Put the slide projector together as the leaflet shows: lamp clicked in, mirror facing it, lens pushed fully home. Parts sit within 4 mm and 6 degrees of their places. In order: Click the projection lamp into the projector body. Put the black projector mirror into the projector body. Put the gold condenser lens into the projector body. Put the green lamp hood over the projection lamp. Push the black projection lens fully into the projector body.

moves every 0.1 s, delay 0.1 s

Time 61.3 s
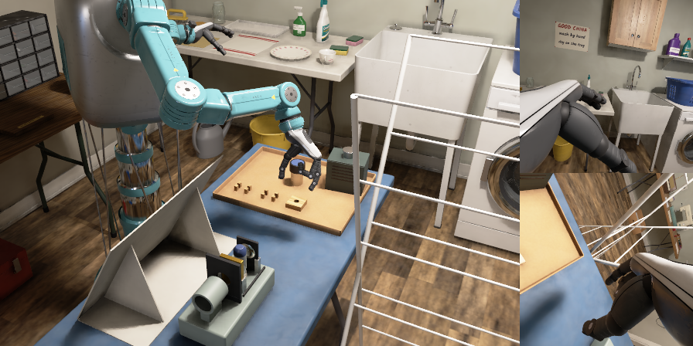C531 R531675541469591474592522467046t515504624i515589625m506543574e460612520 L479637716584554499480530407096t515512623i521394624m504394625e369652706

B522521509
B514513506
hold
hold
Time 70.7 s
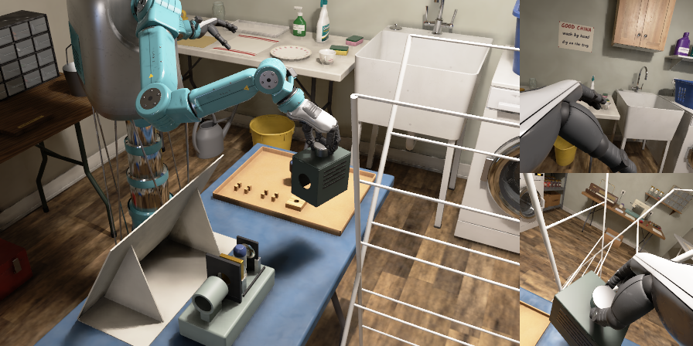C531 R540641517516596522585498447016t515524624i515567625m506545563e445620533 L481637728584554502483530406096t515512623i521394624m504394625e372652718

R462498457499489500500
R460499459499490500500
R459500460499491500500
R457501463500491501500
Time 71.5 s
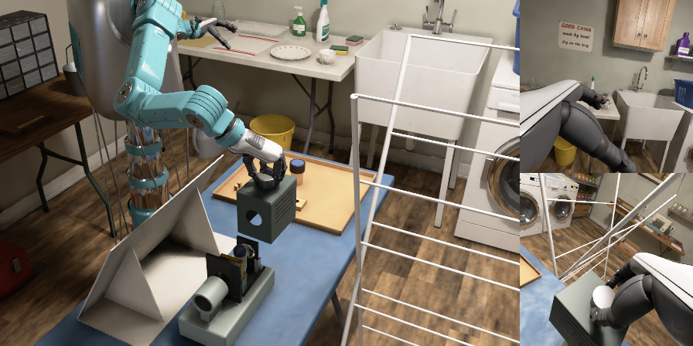C531 R506641485510596525596497473016t515524624i515567625m506545563e434615530 L481637728584554502483530406096t515512623i521394624m504394625e372652718

R472505485500496501500
R486503493
R495500498
hold
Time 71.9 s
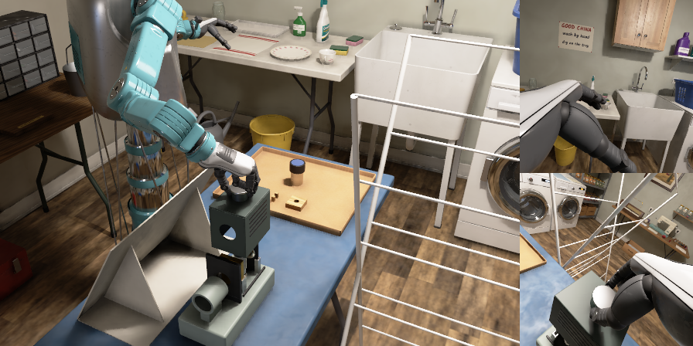C531 R493644478508596525598497478016t515524624i515567625m506545563e431612529 L481637728584554502483530406096t515512623i521394624m504394625e372652718

R500499500
hold
R500501500
R499505501
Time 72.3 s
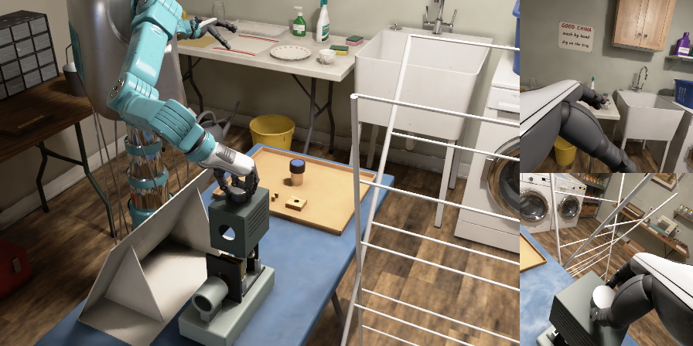C531 R493644478508596525598498478016t515524624i515567625m506545563e431612529 L481637728584554502483530406096t515512623i521394624m504394625e372652718

R498512502
R498520501
R498528501
R498533500
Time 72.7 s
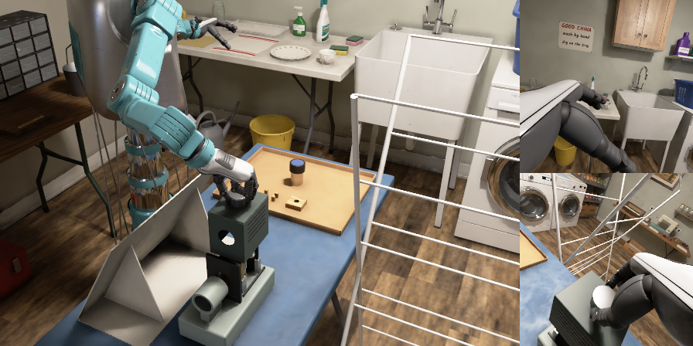C531 R493649478508596525598498478016t515524624i515567625m506545563e431614530 L481637728584554502483530406096t515512623i521394624m504394625e372652718

R499536500
R500535500
R500531500
R500524500
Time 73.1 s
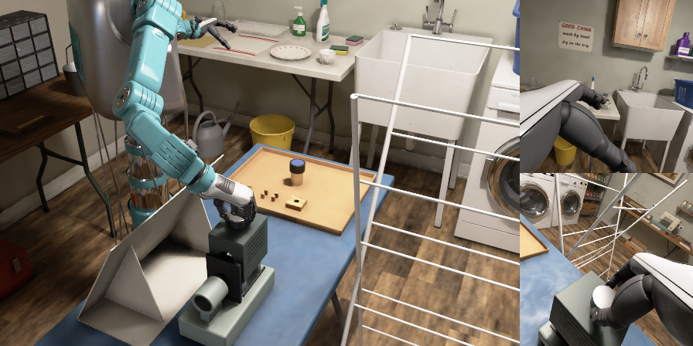C531 R492664478508596525598498478016t515524624i515567625m506545563e433618532 L481637728584554502483530406096t515512623i521394624m504394625e372652718

R500517500
R500511500
R500508500
R500506500
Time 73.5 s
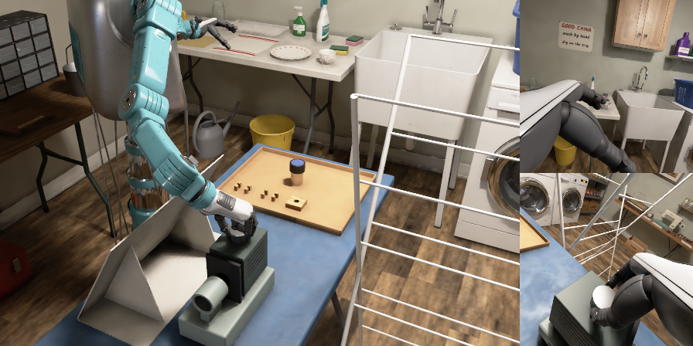C531 R492672478508596525598498478016t515524624i515567625m506545563e436620533 L481637728584554502483530406096t515512623i521394624m504394625e372652718

R500503500
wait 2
R500502500t501509498i502490498
Rt499500500i500499500
Rt500499500i500501500
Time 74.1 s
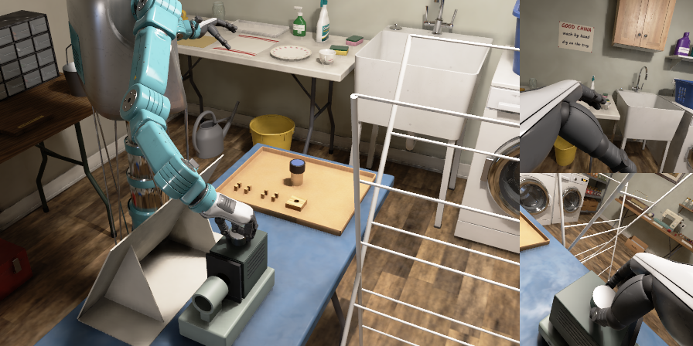C531 R492674478508596525598498478017t515524624i515567625m506545563e437620533 L481637728584554502483530406096t515512623i521394624m504394625e372652718

Rt500498500i500501500
Rt500498500i500502500
Rt500497500i500503500
Rt500490501i500510500m500499504
Rt500486501i500511500m500500506
Rt499485500m500500506
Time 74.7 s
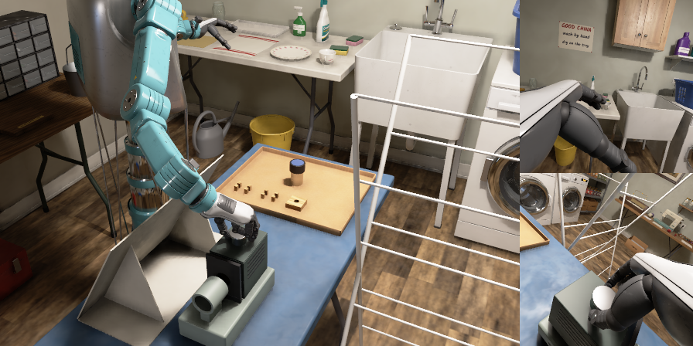C531 R492674478508597525598498478026t516518624i515576625m507544566e437620533 L481637728584554502483530406096t515512623i521394624m504394625e372652718

Rt499487500i500504500m500500506
Rm500499505
hold
R499497501
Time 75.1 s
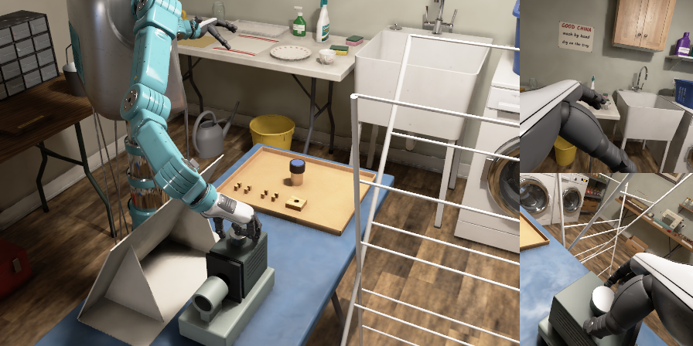C531 R492674478508596525598498478041t516506624i515581625m506543573e437620533 L481637728584554502483530406096t515512623i521394624m504394625e372652718

R501487501t498499500
R508480506502498500500t499499500i500505500
R518479513505495500500t500502500
R529485522508491501500t501503500
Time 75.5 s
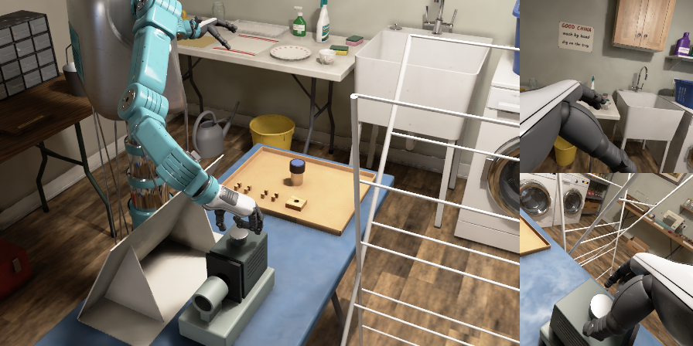C531 R494668480507596527598498480045t514504624i515584625m506543574e436620532 L481637728584554502483530406096t515512623i521394624m504394625e372652718

R537495530510488502500
R540502536511488502500
R538506539511488502500
R535507542511488502500
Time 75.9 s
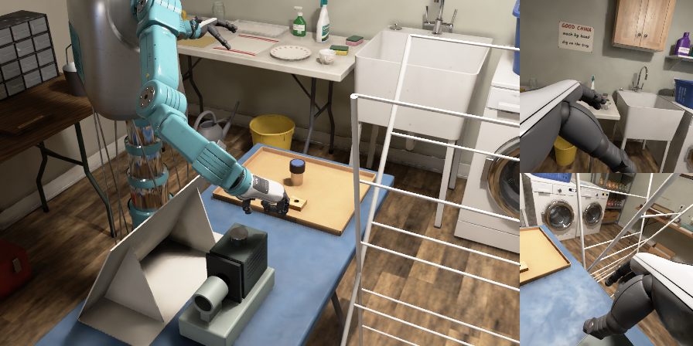C531 R509666494499591541600502496043t515506624i515586625m506543574e447617531 L481637728584554502483530406096t515512623i521394624m504394625e372652718

R533509543510489502500
R530511545510489501500
R528512546509490501500
R526512548509491501500
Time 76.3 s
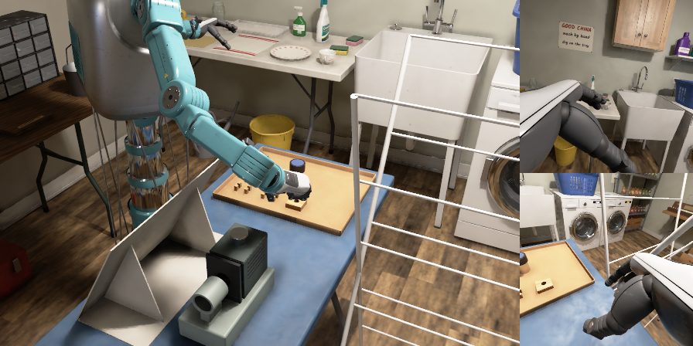C531 R523670512489584553599504513043t515506624i515586625m506543574e460618534 L481637728584554502483530406096t515512623i521394624m504394625e372652718

R524513549508491501500
R522513550508491501500
R520514551508492501500
R517514551507493501500
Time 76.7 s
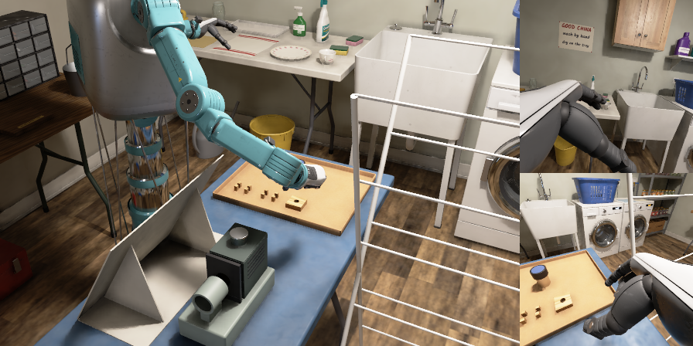C531 R532675533480577560596504527043t515506624i515586625m506543574e469622541 L481637728584554502483530406096t515512623i521394624m504394625e372652718

R515514552507493501500
R513513552506493501500
R512513553506494501500
R509513553505495501500
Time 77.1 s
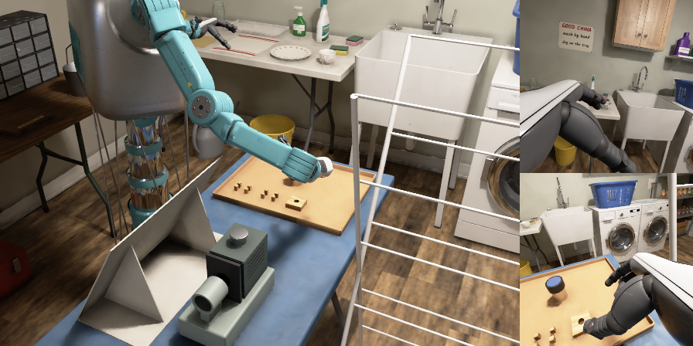C531 R538681555472572564593503537043t515506624i515586625m506543574e474629550 L481637728584554502483530406096t515512623i521394624m504394625e372652718

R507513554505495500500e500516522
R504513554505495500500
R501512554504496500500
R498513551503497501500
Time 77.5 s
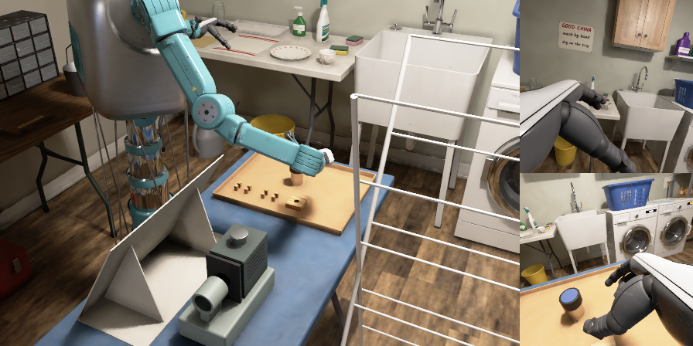C531 R541686578467567567590501544043t515506624i515586625m506543574e475635560 L481637728584554502483530406096t515512623i521394624m504394625e372652718

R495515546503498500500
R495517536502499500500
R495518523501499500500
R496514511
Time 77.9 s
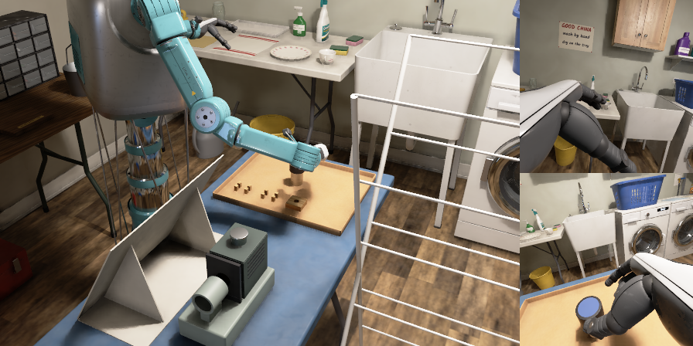C531 R539692595464565568588500547043t515506624i515586625m506543574e472642569 L481637728584554502483530406096t515512623i521394624m504394625e372652718

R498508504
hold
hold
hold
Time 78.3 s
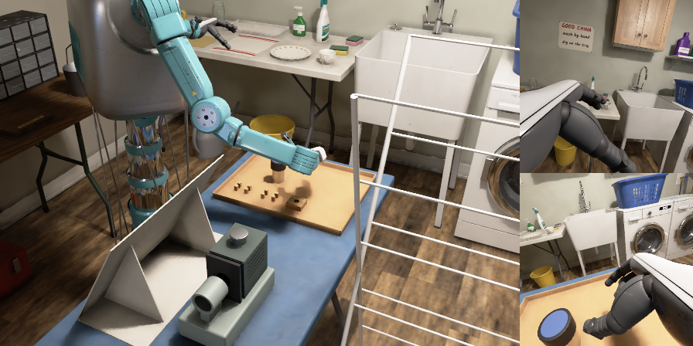C531 R539695597464564568588500547043t515506624i515586625m506543574e472643571 L481637728584554502483530406096t515512623i521394624m504394625e372652718

hold
R490497502
R479493504
R466490506
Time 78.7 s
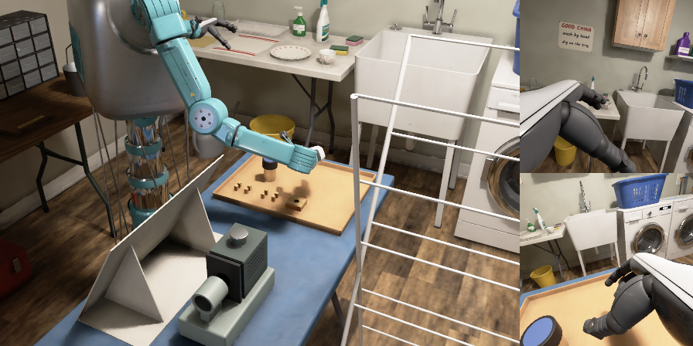C531 R536694598464565567588500547043t515506624i515586625m506543574e470644571 L481637728584554502483530406096t515512623i521394624m504394625e372652718

R460489508
R461494510
R468501510
R480508509501499501500
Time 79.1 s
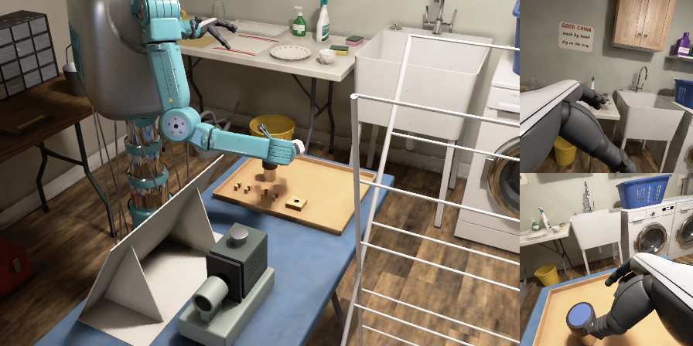C531 R521691601465565567588500547043t515506624i515586625m506543574e451649571 L481637728584554502483530406096t515512623i521394624m504394625e372652718

R489512507
R496509504
hold
hold
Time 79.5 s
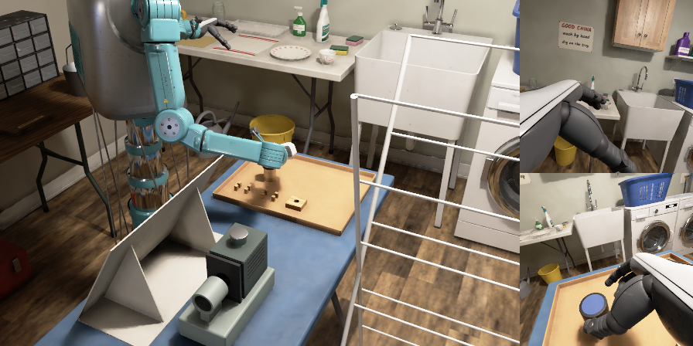C531 R517695604464564567588500548043t515506624i515586625m506543574e446651573 L481637728584554502483530406096t515512623i521394624m504394625e372652718

hold
R499504503
R497509505
R495513507
R495515507
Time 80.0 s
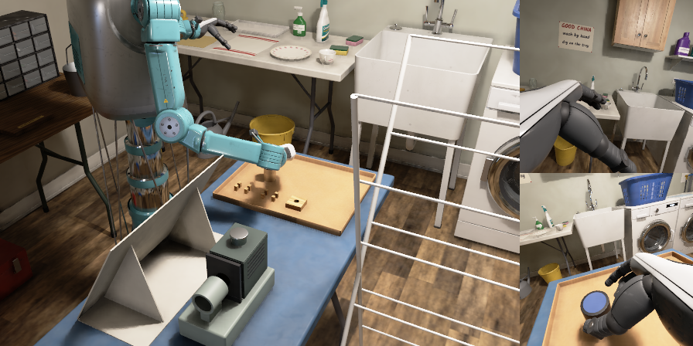C531 R516697605463564567588500548043t515506624i515586625m506543574e446651573 L481637728584554502483530406096t515512623i521394624m504394625e372652718

R496514506
R497510505
R499505503
hold
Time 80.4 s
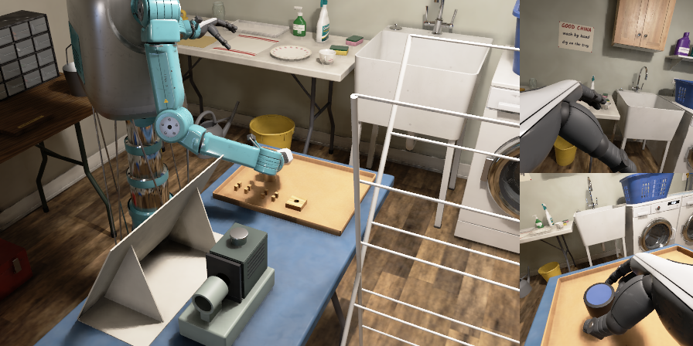C531 R514702607463564568588500548043t515506624i515586625m506543574e446652575 L481637728584554502483530406096t515512623i521394624m504394625e372652718

hold
Rt500503500i500498500
Rt500505500i500495500
Rt500505500
Rt500504500i500495500
Rt500504500i500495500
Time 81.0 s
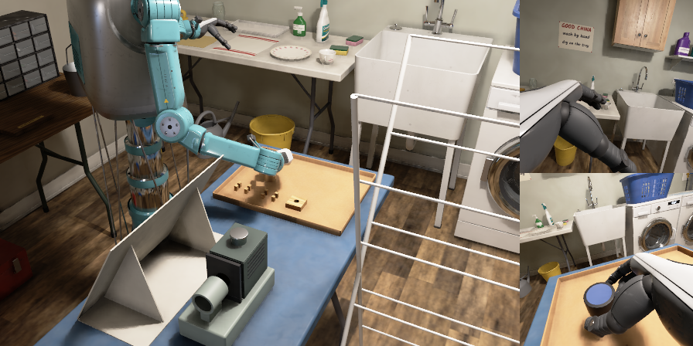C531 R515702608463564567588500548037t515510624i515582625m506543574e446652576 L481637728584554502483530406096t515512623i521394624m504394625e372652718

Ri500495500
Rt500504500i500495500
Rt500504500i500499500
Rt500499500
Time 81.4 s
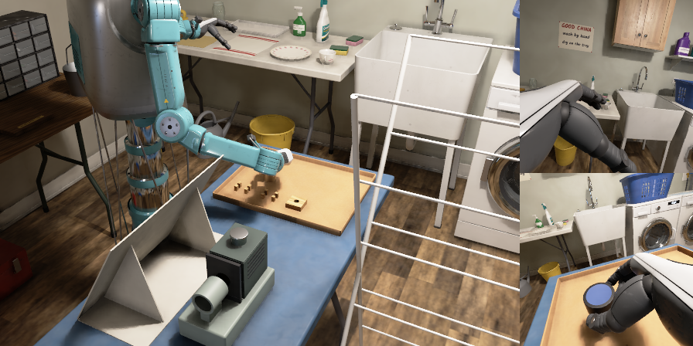C531 R515702608464564567588500548030t515514624i515577626m506543574e446652576 L481637728584554502483530406096t515512623i521394624m504394625e372652718

Rt501510499i502488498m500500499
Rt502523496i503475494m500500497
Rt503533491i504468490
R500499500m500500497
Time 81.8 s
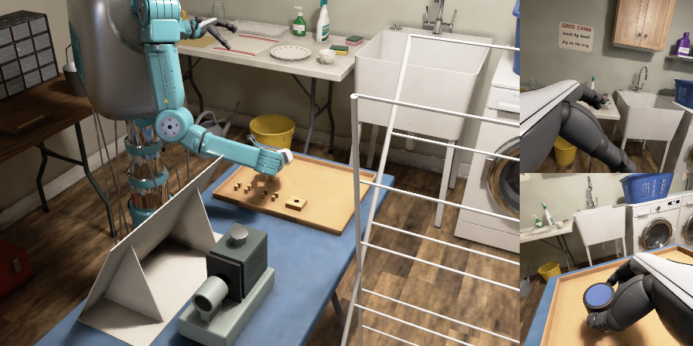C531 R515702607463564567588500548028t515516624i516575625m506543572e446652576 L481637728584554502483530406096t515512623i521394624m504394625e372652718

R500492500500501500500t503533491i504468490m500500497
R500482500m500500497
R500472500m500500497
R499464500
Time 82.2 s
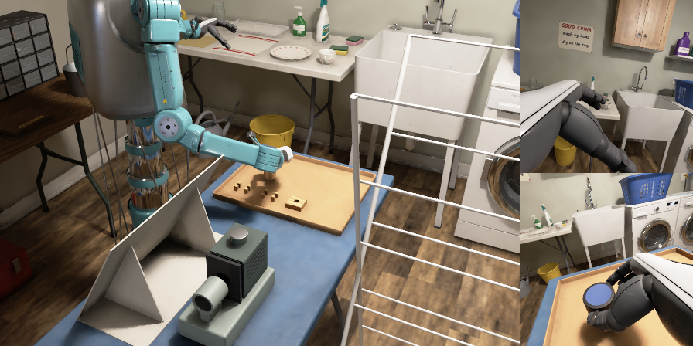C531 R515699608464564568588500547027t515517624i516575625m507543568e444652575 L481637728584554502483530406096t515512623i521394624m504394625e372652718

R500456500m500500497
R500450499
R501447500e500498493
R500448500m500501498e503498494
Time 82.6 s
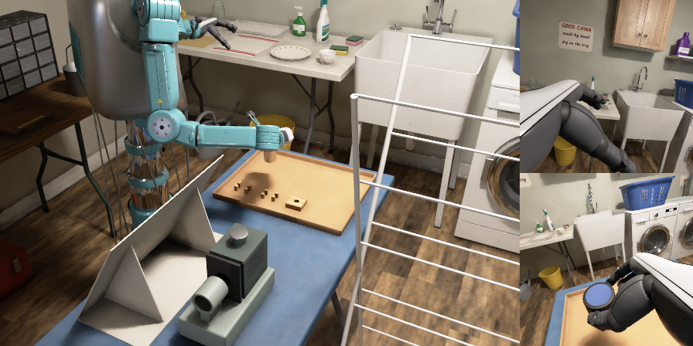C531 R515681607464565567588500547027t515517624i517575625m507543565e441651572 L481637728584554502483530406096t515512623i521394624m504394625e372652718

R500447500
R500447500
R500447500
R500448500
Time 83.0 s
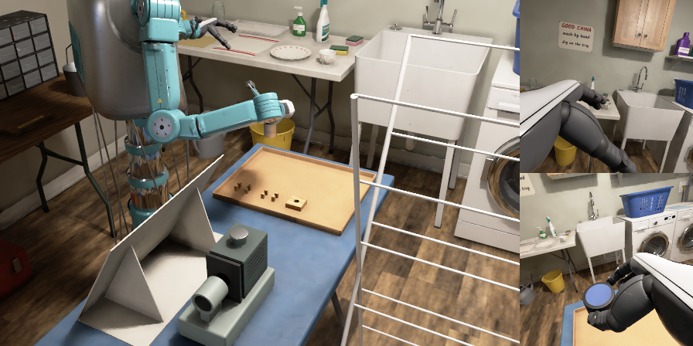C531 R515659607464565567589500547027t515517624i517575625m507544563e443649568 L481637728584554502483530406096t515512623i521394624m504394625e372652718

R500448500
R500448501t505533491m500501499
R500454500e521487482
R500463500e517485480
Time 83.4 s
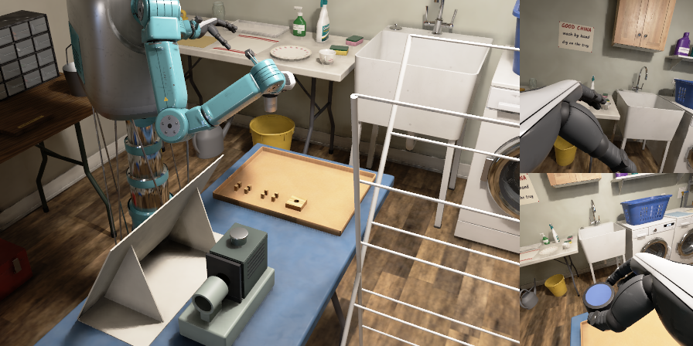C531 R514637607464565567588500547027t515517624i517575625m507545563e451646563 L481637728584554502483530406096t515512623i521394624m504394625e372652718

R500479500
R500492500
hold
hold
